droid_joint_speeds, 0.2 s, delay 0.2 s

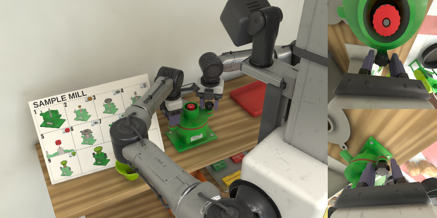R joints 81 52 -86 107 84 -89 112, 504 -257 131, 0 0 -100, -83 -56 0, 40. L joints 86 -3 -91 67 87 -87 -46, 554 -108 131, 0 0 -100, -90 44 0, 40. Torso joints 340. Base. Camera -194 603 1026, 57 -52 -64, -70 -72 -5

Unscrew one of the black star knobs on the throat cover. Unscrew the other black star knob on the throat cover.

[0.00, 0.00, 0.00, 0.00, 0.00, 0.00, 0.02, 0.57, 0.00, 0.00, 0.00, 0.00, 0.00, 0.00, -0.03, 0.57, 0.000, 0.000, 0.000, 0.00]
